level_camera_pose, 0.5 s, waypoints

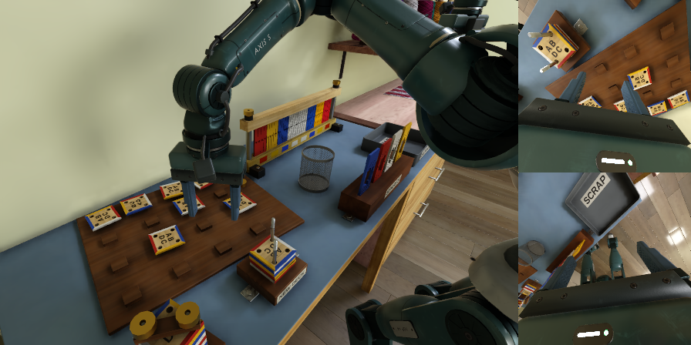R 518 138 782, 0 100 0, 96 0 29, 110. L -75 310 365, 0 100 -1, -99 0 11, 65. Base. Camera 439, 1 53 84, 100 -2 0
R629534445500600500596500529110 L481578341500600499401500511065 B500500500

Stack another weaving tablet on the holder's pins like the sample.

L458592348500600500410500456065
